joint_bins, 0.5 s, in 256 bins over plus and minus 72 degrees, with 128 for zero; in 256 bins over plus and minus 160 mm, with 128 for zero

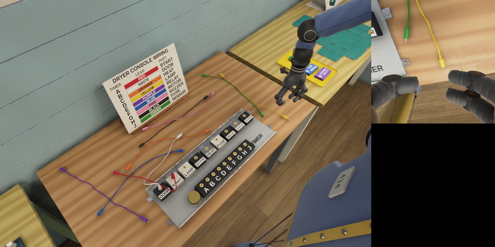R joints 46 105 -85 118 -56 -1 -135, 283 -698 129, -10 10 -99, -55 -83 -3, 41, tips 0 -32 159, 15 31 160, -15 31 160. Torso joints 892. Base. Camera 307 243 1031, 31 -52 -80, -87 -49 -2

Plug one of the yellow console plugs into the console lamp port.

118 117 119 120 146 113 100 68 128 128 128 128 128 128 128 128 128 128 128 128 128
